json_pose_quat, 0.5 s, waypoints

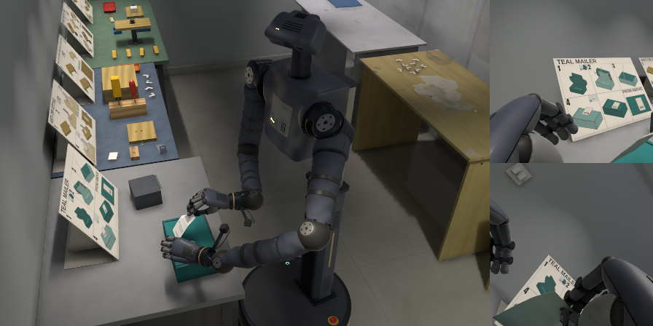R 467 -6 184, 75 -37 -56, 57 -9 82, 0, tips 15 42 123, 21 52 126, 4 53 125, -12 45 121, -28 49 109. L 559 73 144, 5 -78 -62, -80 35 -49, 40, tips 15 -19 125, 21 -74 125, 4 -74 125, -12 -75 122, -28 -76 109. Base. Camera 889 1215 1327, -37 -72 -59, -89 47 -1
{"right": {"position": [0.467, -0.006, 0.184], "rotation": [0.421, 0.706, 0.528, 0.213], "gripper": 0.000, "thumb": [0.015, 0.042, 0.123], "index": [0.021, 0.052, 0.126], "middle": [0.004, 0.053, 0.125], "ring": [-0.012, 0.045, 0.121], "little": [-0.028, 0.049, 0.109]}, "left": {"position": [0.559, 0.073, 0.144], "rotation": [0.174, 0.411, -0.802, 0.398], "gripper": 0.040, "thumb": [0.015, -0.019, 0.125], "index": [0.021, -0.074, 0.125], "middle": [0.004, -0.074, 0.125], "ring": [-0.012, -0.075, 0.122], "little": [-0.028, -0.076, 0.109]}, "base": [0.000, 0.000, 0.000]}

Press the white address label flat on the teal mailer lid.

{"right": {"position": [0.466, -0.006, 0.156], "rotation": [0.443, 0.701, 0.527, 0.185], "thumb": [0.016, 0.055, 0.118], "index": [0.020, 0.043, 0.122], "middle": [0.004, 0.048, 0.123], "ring": [-0.012, 0.045, 0.120]}, "left": {"position": [0.556, 0.057, 0.138], "thumb": [0.015, -0.019, 0.124], "little": [-0.028, -0.077, 0.109]}}
